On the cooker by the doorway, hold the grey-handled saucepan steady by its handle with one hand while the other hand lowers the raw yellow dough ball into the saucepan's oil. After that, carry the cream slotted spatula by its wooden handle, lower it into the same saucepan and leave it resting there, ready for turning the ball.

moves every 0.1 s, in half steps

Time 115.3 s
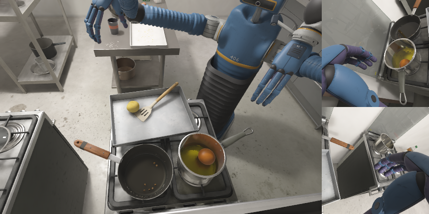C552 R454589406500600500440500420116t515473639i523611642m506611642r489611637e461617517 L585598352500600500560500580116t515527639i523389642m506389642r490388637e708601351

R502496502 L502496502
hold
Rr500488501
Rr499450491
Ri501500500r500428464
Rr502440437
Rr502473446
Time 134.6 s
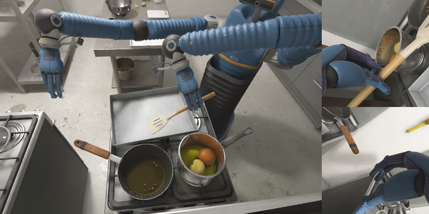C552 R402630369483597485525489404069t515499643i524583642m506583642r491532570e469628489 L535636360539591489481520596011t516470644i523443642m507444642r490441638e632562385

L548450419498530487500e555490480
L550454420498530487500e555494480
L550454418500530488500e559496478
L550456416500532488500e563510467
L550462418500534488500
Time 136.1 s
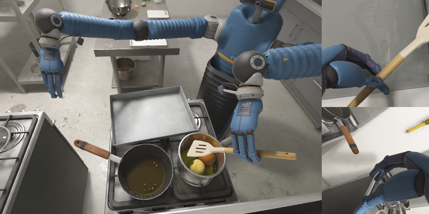C552 R402630369482597485525490404069t515499643i524583642m506583642r491532570e469628489 L566614303545577454560511579010t514469645i522443642m506444642r490441638e679566368

hold
hold
hold
L504496503
hold
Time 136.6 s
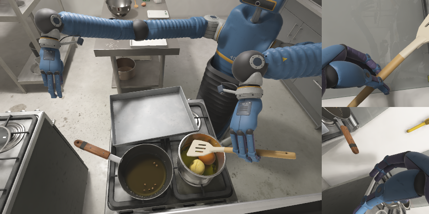C552 R402630369483597485525489404069t515499643i524583642m506583642r491532570e469628489 L566614303545577454560512579010t514469645i522443642m506444642r490441638e679566368

hold
hold
L499530506500510498500
L494564511501520494500
L492582511501524494500e500534476
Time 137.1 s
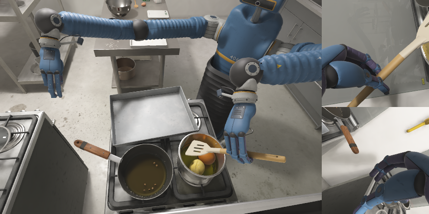C552 R402630369483597485525489404069t515499643i524583642m506583642r491532570e469628489 L564623305543576451568510573010t514469645i522443642m506444642r490441638e681568366

L490580510501522494500e496530479
L492576511501514496500e488532479
L492570513t500484498i499510496m500507496e483546470
L492562509e483560462
L493552507
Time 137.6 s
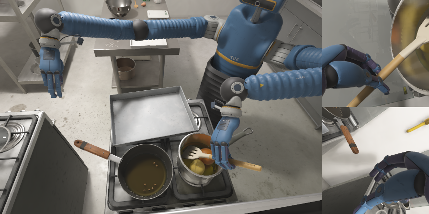C552 R402630369483597485525489404069t515499643i524583642m506583642r491532570e469628489 L561642307540575447574508567011t514470645i523443642m506444641r490441638e680578360

L497544506
L499534506t500488499i499507497m500505498r500503499
L501518504t500496500i500503499m500502499r500501500
L502504502t500501500i500499500m500499500r500499500
hold
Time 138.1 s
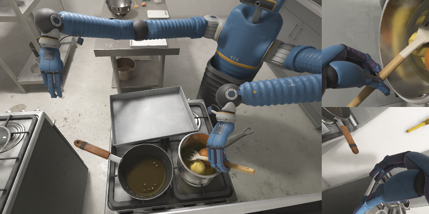C552 R402630369483597485525489404069t515499643i524583642m506583642r491532570e469628489 L560649308540575447574508567014t515472645i523442642m506442642r489440638e679582358

Lr500499500
Lt499500500i500499499m500499499r500499500
Lt500503500i500497499m500497499r500497500
Lt500509500i500493500m500493500r500494499
Lt500510500i500493500m500493500r500496499
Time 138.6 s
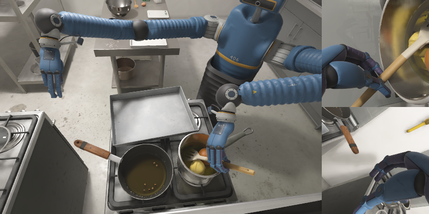C552 R402630369483597485525489404069t515499643i524583642m506583642r491532570e469628489 L560649308540575447574508567026t515478645i523436642m506437641r489435638e679582358

Lt500506500i500497501m500496501
Li500501500m500500501
hold
hold
hold
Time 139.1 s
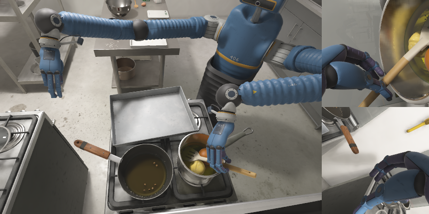C552 R402630369483597485525489404069t515499643i524583642m506583642r491532570e469628489 L560649308540575447574508567030t514481645i523436642m506435642r489435637e679582358

hold
Lt500502500i500498500m500499500r500499500
hold
L499486504i500499500
L490462512
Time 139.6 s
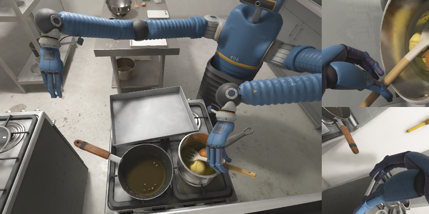C552 R402630369483597485525489404069t515499643i524583642m506583642r491532570e469628489 L560647308540575448574508567034t514483645i523434642m506435642r489434637e678582358

L490438521t500503500i500497500m500496500r500496500e483478513
L504424531t501507499i500493500m500493499r500493500e499470518
L523418539t501510499i500491500m500490500r500490500e517468519
L539416542t500510499i500490500m500490500r500490500e533470518
L547414541r500494500e539470519
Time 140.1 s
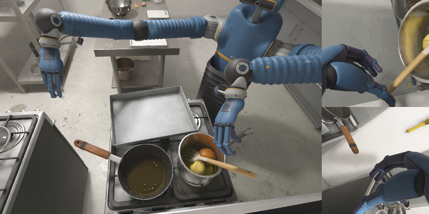C552 R402630369483597485525489404069t515499643i524583642m506583642r491532570e469628489 L564627317540575447574508567056t515494644i523423642m506422642r489422637e683573363

L549414542e541472522
L549414544e539474521
L548414546e539474521
L540430538e529480518
L523462520
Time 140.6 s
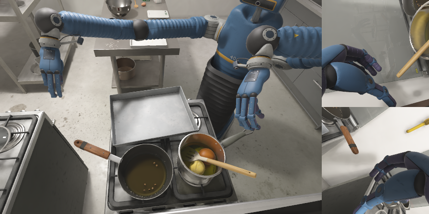C552 R402630369482597485525489404069t515499643i524583642m506583642r491532570e469628489 L575608328540575447574508567060t515496643i523421642m506421642r489421637e696565369

hold
L500498498
hold
hold
hold
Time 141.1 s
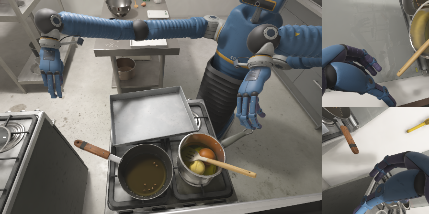C552 R402630369483597485525489404069t515499643i524583642m506583642r491532570e469628489 L575608327540575447574508567060t515496643i523421642m506421642r489421637e696565370

hold
hold
hold
hold
hold
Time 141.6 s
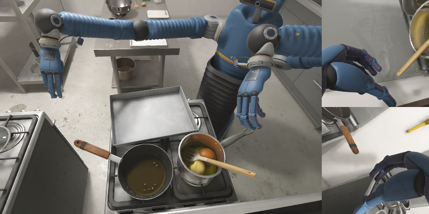C552 R402630369483597485525489404069t515499643i524583642m506583642r491532570e469628489 L575608327540575448574508567060t515496643i523421642m506421642r489421637e696565370

hold
hold
hold
hold
hold
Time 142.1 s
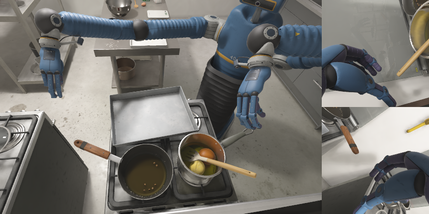C552 R402630369483597485525489404069t515499643i524583642m506583642r491532570e469628489 L575608327540575447574508567060t515496643i523421642m506421642r489421637e696565370

done
